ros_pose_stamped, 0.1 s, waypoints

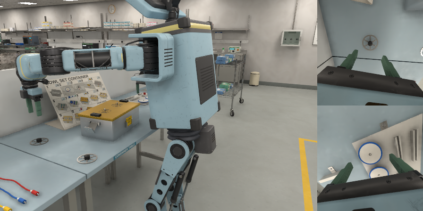R 487 -468 82, 0 -1 -100, 99 -13 0, 108. L 558 392 157, 0 -2 -100, -99 13 0, 70. Base. Camera -481 1047 510, 46 -84 -28, -88 -48 1
right_pose: {position: {x: 0.4872, y: -0.4677, z: 0.0821}, orientation: {x: 0.751, y: 0.660, z: -0.001, w: 0.003}}
right_gripper: {position: 0.1079}
left_pose: {position: {x: 0.5585, y: 0.3923, z: 0.1572}, orientation: {x: 0.659, y: -0.752, z: 0.007, w: 0.006}}
left_gripper: {position: 0.0699}
base: {forward: 0.0000, left: 0.0000, turn_left: 0.000}

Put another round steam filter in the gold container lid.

right_pose: {position: {x: 0.4877, y: -0.4668, z: 0.0507}, orientation: {x: 0.751, y: 0.660, z: -0.001, w: 0.003}}
left_pose: {position: {x: 0.5584, y: 0.3922, z: 0.1572}, orientation: {x: 0.659, y: -0.752, z: 0.007, w: 0.006}}
base: {forward: -0.0003, left: -0.0006, turn_left: -0.001}
